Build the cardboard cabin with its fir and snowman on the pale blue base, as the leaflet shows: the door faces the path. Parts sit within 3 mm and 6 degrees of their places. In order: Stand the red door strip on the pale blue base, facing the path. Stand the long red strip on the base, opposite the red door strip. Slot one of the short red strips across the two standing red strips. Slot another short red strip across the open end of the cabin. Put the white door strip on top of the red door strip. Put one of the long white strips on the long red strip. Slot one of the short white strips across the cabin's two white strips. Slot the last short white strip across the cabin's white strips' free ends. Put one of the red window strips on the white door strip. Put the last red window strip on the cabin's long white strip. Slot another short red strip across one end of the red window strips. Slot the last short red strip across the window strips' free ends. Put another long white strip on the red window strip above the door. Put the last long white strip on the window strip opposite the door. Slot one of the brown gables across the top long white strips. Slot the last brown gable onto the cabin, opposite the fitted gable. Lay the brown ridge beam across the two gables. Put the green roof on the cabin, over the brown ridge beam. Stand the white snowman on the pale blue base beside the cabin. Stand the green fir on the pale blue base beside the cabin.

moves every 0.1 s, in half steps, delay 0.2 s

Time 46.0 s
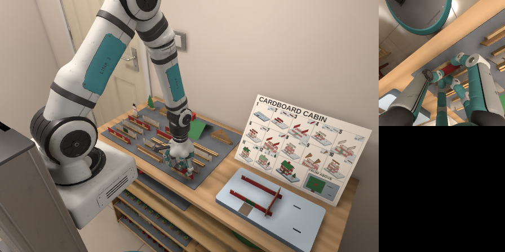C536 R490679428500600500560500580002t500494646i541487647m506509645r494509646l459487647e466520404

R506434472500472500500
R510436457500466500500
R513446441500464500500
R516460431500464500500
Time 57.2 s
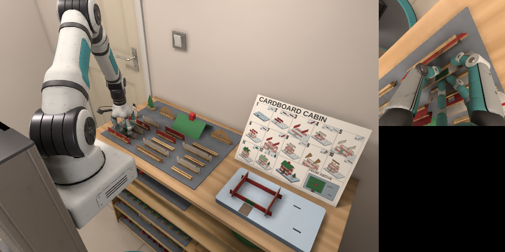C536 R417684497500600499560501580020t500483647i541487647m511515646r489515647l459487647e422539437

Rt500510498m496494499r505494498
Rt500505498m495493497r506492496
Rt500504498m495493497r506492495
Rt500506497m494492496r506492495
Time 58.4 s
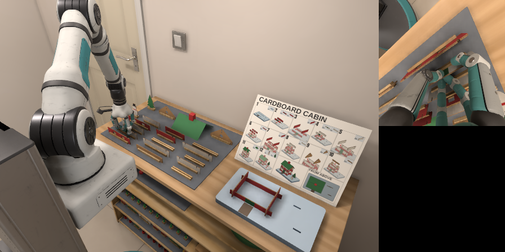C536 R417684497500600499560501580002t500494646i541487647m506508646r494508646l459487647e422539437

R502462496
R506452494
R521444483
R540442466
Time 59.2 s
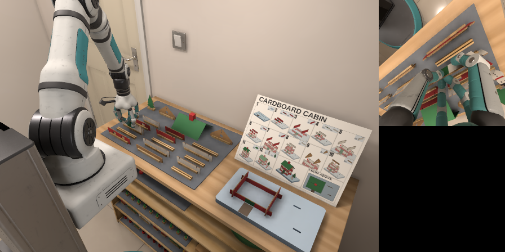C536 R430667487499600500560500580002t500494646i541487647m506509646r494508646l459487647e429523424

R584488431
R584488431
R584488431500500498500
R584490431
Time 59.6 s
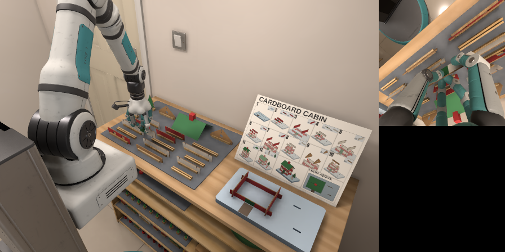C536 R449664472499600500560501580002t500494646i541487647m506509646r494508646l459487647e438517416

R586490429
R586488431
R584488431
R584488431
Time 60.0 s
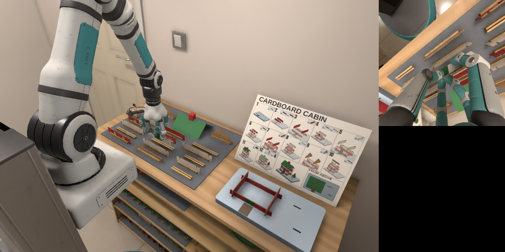C536 R468662457500600500560500580002t500494646i541487647m506509646r494508646l459487647e446513407

R584488429
R584488431
R586490431
R586490431
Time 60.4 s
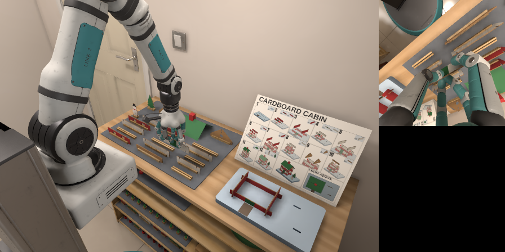C536 R486659442500600500560500580002t500494646i541487647m506509646r494508646l459487647e453511398

R584488431
R584488431
R586488431
R586488431
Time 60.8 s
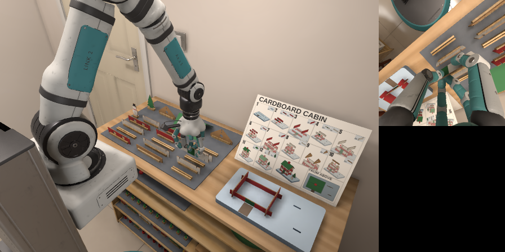C536 R505657427500600500560500580002t500494646i541487647m506509646r494508646l459487647e461510391

R586488431
R584488431
R586488433
R586490433
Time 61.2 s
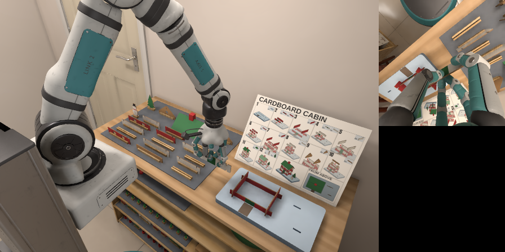C536 R524655412500600500560500580002t500494646i541487647m506509646r494508646l459487647e468512384

R584494431
R582500432
R576522438
R565546446
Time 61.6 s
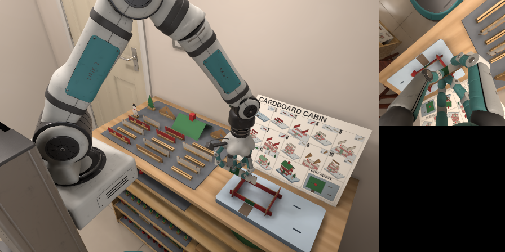C536 R542654397499600500560500580002t500494646i541487647m506509646r494508646l459487647e477516378

R542558462
R521556481498502498500
R506540494
R498524498
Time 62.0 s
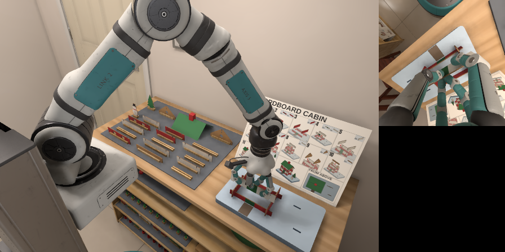C536 R553666389499600500561501579002t500494646i541487647m506509646r494508646l459487647e488525376

R498510500
hold
R498498500
hold
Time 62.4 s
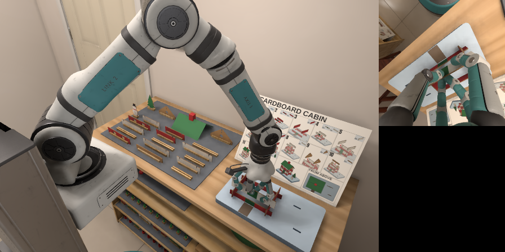C536 R553669389500600499561500579002t500494646i541487647m506509646r494508646l459487647e490527376

hold
hold
R496498500
hold
R496498500
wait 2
R498500498502498502500
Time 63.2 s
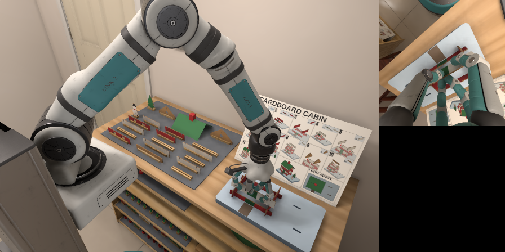C536 R553669389500600499561500579002t500494646i541487647m506509646r494508646l459487647e490527376

R498504498
R498510498502498502500
R498514500
R498514500
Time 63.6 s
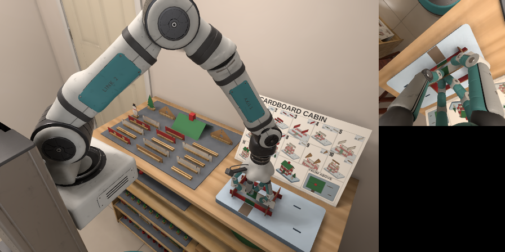C536 R553671389499600500560501580002t500494646i541487647m506509646r494508646l459487647e491528376

R498512500
R498506498
hold
hold
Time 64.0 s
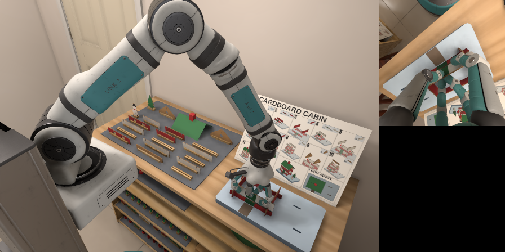C536 R553674389498600501560501580002t500494646i541487647m506509646r494508646l459487647e493530376

hold
R498502500
R496508500
hold
hold
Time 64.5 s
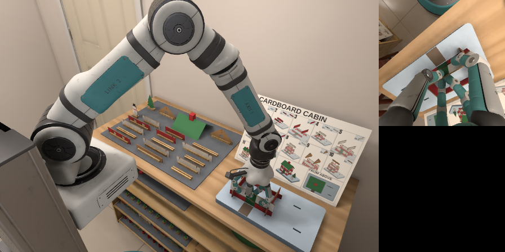C536 R553674389498600501560500580002t500494646i541487647m506509646r494508646l459487647e493531377

hold
Rt500495500m501502499r499501499
Rt500492500m503505500r497505500
Rt500492500m503505500r497505500
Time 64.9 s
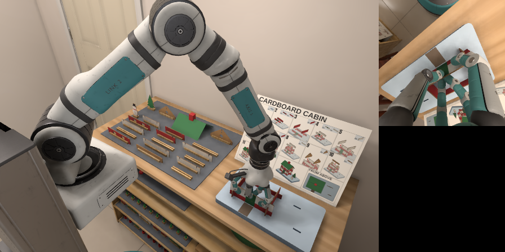C536 R553675389498600501560500580002t500494646i541487647m506509646r493508646l459487647e493531377

Rt500492499m503505500r497505500
Rt500495501m503504501r497504501
Rt500498501m502502501r498502501
Rr499501501
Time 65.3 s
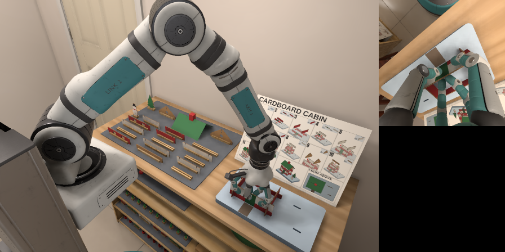C536 R553675389498600501560500580016t500485645i541487647m509514645r490513645l459487647e493531377

hold
hold
R498480500
R496460502
R485446517
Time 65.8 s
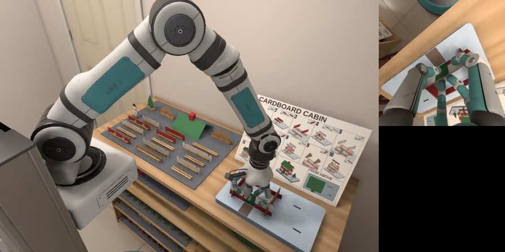C536 R553675389498600501560501580020t500484646i541487647m511515646r489515646l459487647e493530376

R472448538
R456464564
R443484583
R437500591500500500500
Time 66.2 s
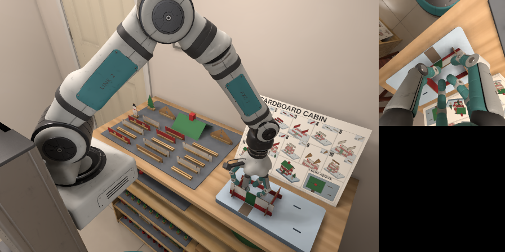C536 R549664395499600501560500580020t500484646i541487647m511515646r489515646l459487647e485523379

R437506591
R437510589500500500500
R439512589
R437512591
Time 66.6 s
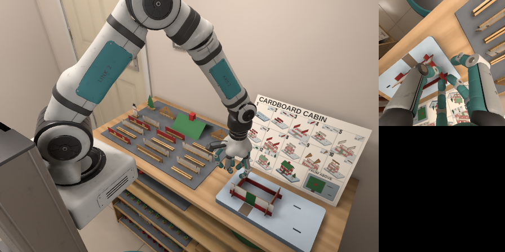C536 R535664415499600500560501580020t500484646i541487647m511515646r489515646l459487647e479521390

R437510591
R439510589
R439512589502500498500
R439518589
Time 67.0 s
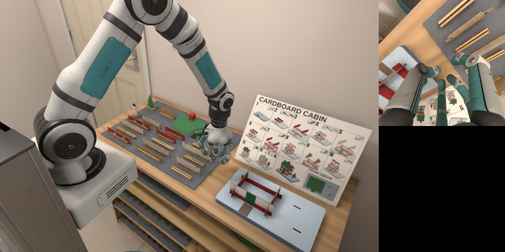C536 R522667435499600499560501580020t500484646i541487647m511515646r489515646l459487647e474522401

R443526583
R456534564
R470538540
R485532519
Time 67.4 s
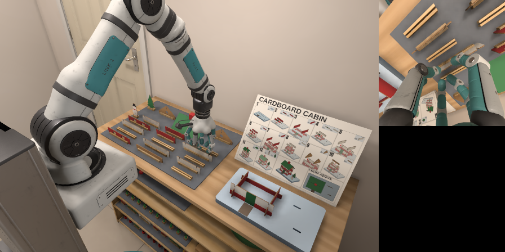C536 R509672454500600499560500580020t500484646i541487647m511515646r489515646l459487647e469527412

R496522506
R500510500
R500502498
hold
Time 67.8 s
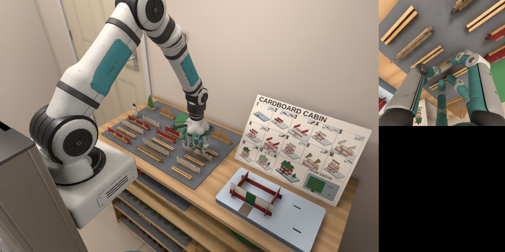C536 R506679458500600500560500580020t500484646i541487647m511515646r489515646l459487647e470531416

hold
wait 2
R502498498
hold
hold
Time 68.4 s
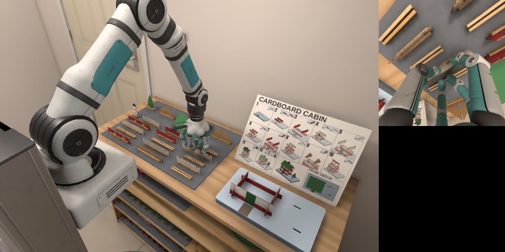C536 R506679458500600500560500580020t500484646i541487647m511515646r489515646l459487647e470531416

hold
R500512498
R500524498
R500522496
R500514498
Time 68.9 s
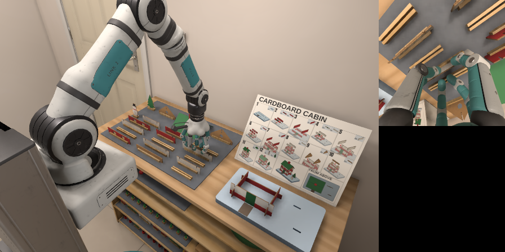C536 R506681458500600500560500580020t500484646i541487647m511515646r489515646l459487647e471533417

R500506498
hold
R500498498
hold
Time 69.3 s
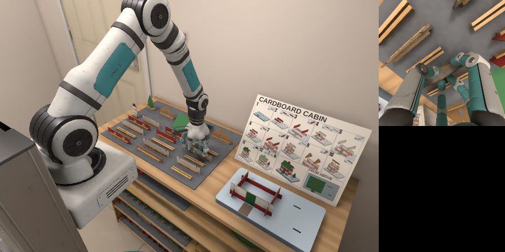C536 R506684458500600500560500580020t500484646i541487647m511515646r489515646l459487647e472534418

Rt500509499m497495500r504495500
Rm496494499r504494499
Rt500510498m496494498r505494498
Rm494493496r506492496
Rt500504499m494493496r506492496
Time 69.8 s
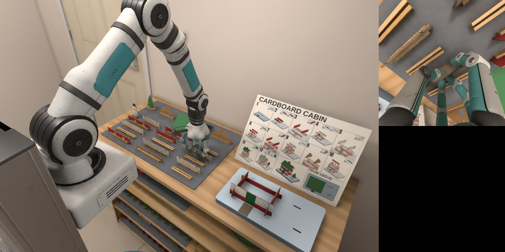C536 R506684458500600500560500580006t500492645i541487647m508511646r492510646l459487647e472534418

Rt500505498r506492495
Rt500508497m495494497
Rt500509496
Rt500510495
Rt500510493
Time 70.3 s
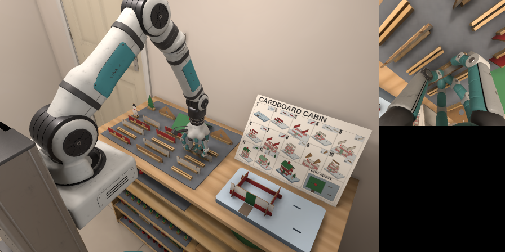C536 R506684458500600500560500580002t500493646i541487647m507508645r493508645l459487647e472534418

Rt500510492
hold
hold
R500486498
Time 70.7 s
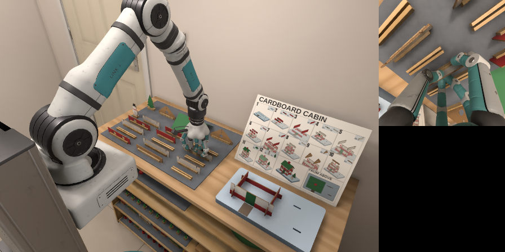C536 R506684458500600500560500580002t500494645i541487647m506509646r494509646l459487647e472534418

R500474498
R502462496
R506456492
R525452475
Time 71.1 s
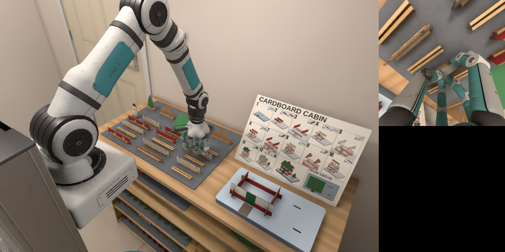C536 R506681458500600500560500580002t500494645i541487647m506509646r494508646l459487647e471531415

R548452457
R565458442
R574466432
R578470430
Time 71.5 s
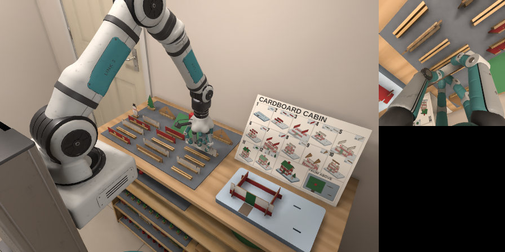C536 R514670452500600500560500580002t500494645i541487647m506509646r494508646l459487647e472525407

R580470430498502500500
R580470430
R578472428
R578470430
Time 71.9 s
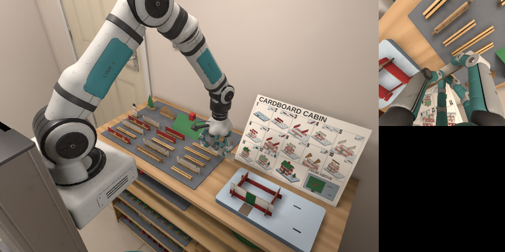C536 R531664437500600500561500580002t500494645i541487647m506509646r494508646l459487647e478524397

R578472430500500498500
R578474430
R578480430
R576504432
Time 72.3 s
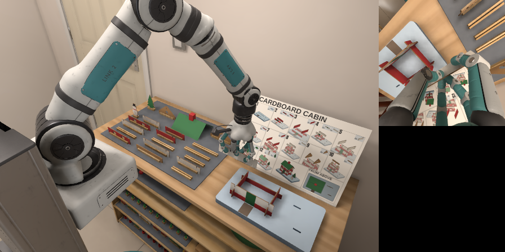C536 R549658422500600500560500580002t500494645i541487647m506509646r494508646l459487647e483525389

R567530440
R544548458
R521552479
R504540494
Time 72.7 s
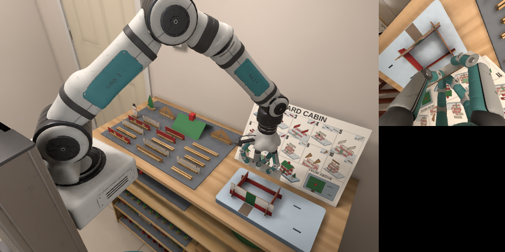C536 R565661408500600500561500580002t500494645i541487647m506509646r494508646l459487647e493532384

R500524498
R498510500
hold
hold
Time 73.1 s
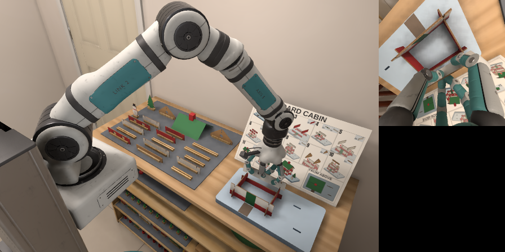C536 R567669406500600500561500580002t500494645i541487647m506509646r494508646l459487647e496536385

hold
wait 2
R496498500
hold
hold
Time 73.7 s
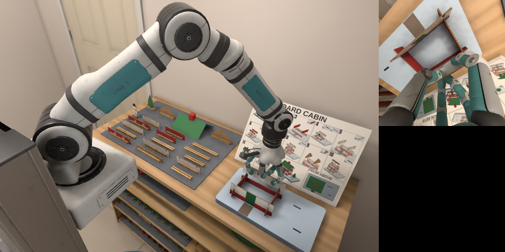C536 R567669407500600500561500580002t500494645i541487647m506509646r494508646l459487647e496536385

hold
R498500498510498497500
R498504498516498493500
R496506496512500495500
R496508498
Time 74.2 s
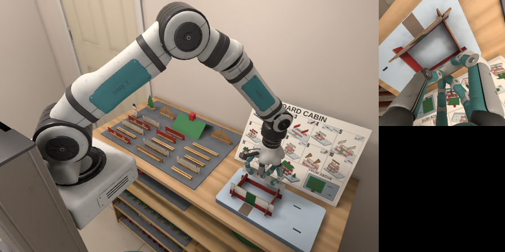C536 R567670407502600505560495580002t500494645i541487647m506509646r494508646l459487647e495535383

R498510500
R498514500
R498512500
R498506498
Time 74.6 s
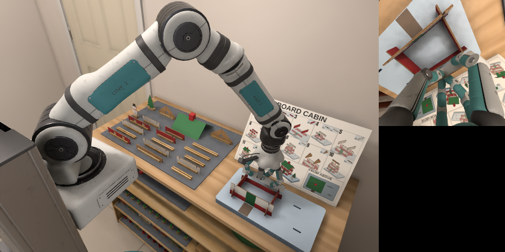C536 R567672407503600508560491580002t500494645i541487647m506509646r494508646l459487647e496536383

hold
hold
R498498500
hold
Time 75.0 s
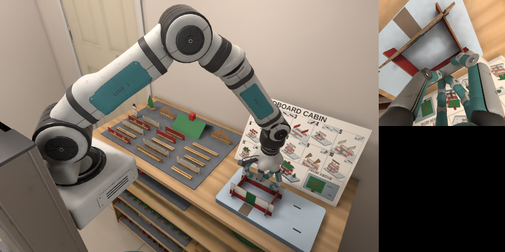C536 R566674406503600508560491580002t500494645i541487647m506509646r494508646l459487647e497537383

R498500500
R498504500
R498506500
R498504500
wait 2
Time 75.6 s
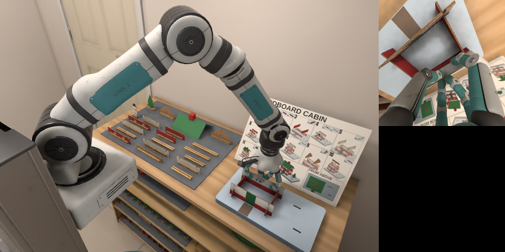C536 R567675407503600508560491580002t500494645i541487647m506509646r494508646l459487647e497538383

hold
Rt500492500m503505500r497505500
hold
Rt500492499m503505500r497505500
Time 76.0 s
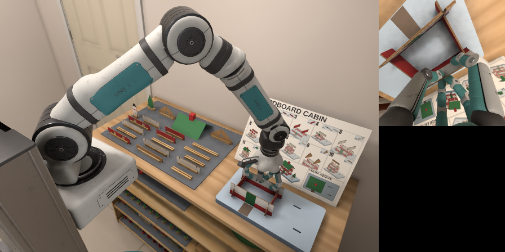C536 R566675407503600508560491580003t500493644i541487647m507509646r493509645l459487647e497538383

Rt500494501m504505500r496505500
Rt500497502m503503501r498503501
Rm501501501
Rm500500501r500500501
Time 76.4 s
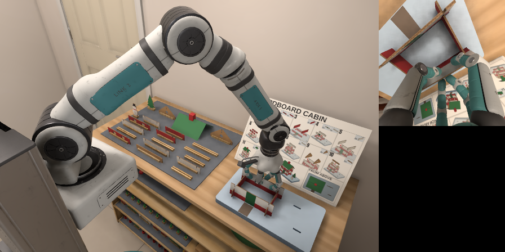C536 R566675407503600508560491580019t500484646i541487647m511515646r489515646l459487647e497538383

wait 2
R498480500
R494462500
R480450507
R461448516
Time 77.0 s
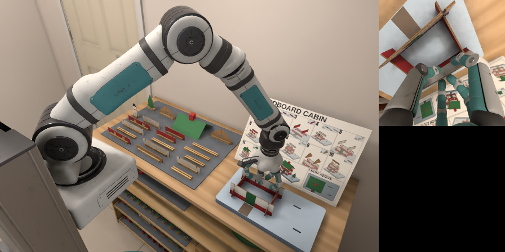C536 R567673407503600508560491580019t500484646i541487647m511515647r489515646l459487647e496535382

R438460527498500500500
R416480535496500502500
R406498541
R406506541498500502500
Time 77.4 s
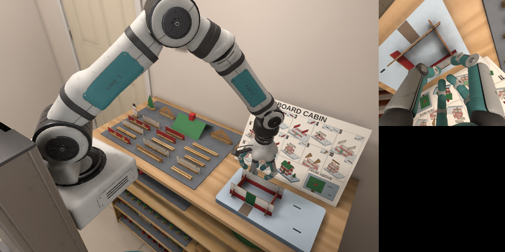C536 R556664411504600507560492580019t500484646i541487647m511515647r489515646l459487647e486526385

R406510541496500502500
R406510541496500504500
R406510541
R406512539498500502500
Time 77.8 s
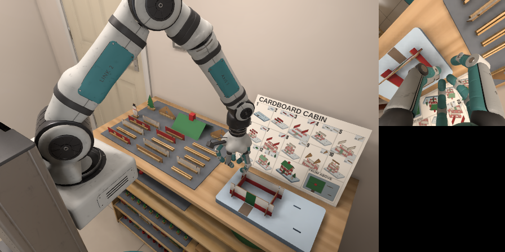C536 R535665420503600504560495580019t500484646i541487647m511515647r489515646l459487647e478521391

R408512541498500502500
R408512541498500502500
R410520539498500504500
R414528535498500504500
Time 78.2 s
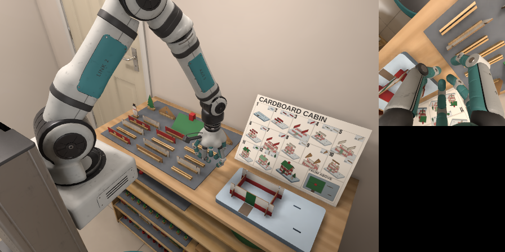C536 R515668430501600502560497580019t500484646i541487647m511515647r489515646l459487647e470518397

R434534526498500502500
R457536518
R477532509
R492522502
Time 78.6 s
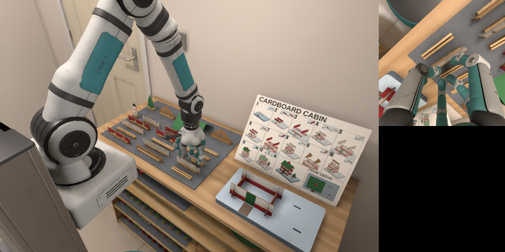C536 R498675437500600500560500580019t500484646i541487647m511515647r489515646l459487647e467521406

R500510498
hold
hold
hold
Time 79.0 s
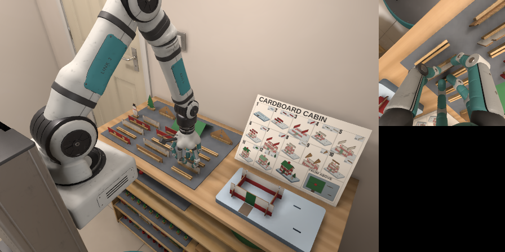C536 R497679438500600500560500580019t500484646i541487647m511515647r489515646l459487647e469523408

hold
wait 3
R502512496
R502522496
R500522498
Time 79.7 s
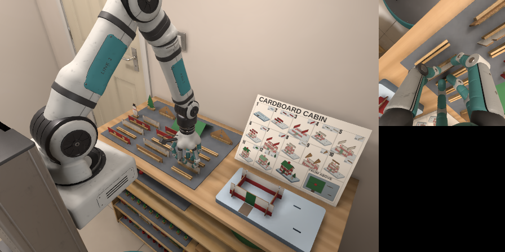C536 R497680437500600500560500580019t500484646i541487647m511515647r489515646l459487647e469524408

R498516498
hold
R500500498
hold
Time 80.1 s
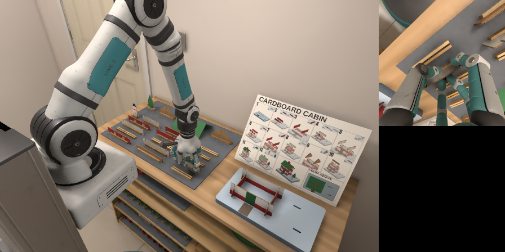C536 R497684437500600500560500580019t500484646i541487647m511515647r489515646l459487647e471527410

hold
Rt500509499m496494498r504494499
hold
Rt500510498m496494498r504494498
Rm495494498r505493497
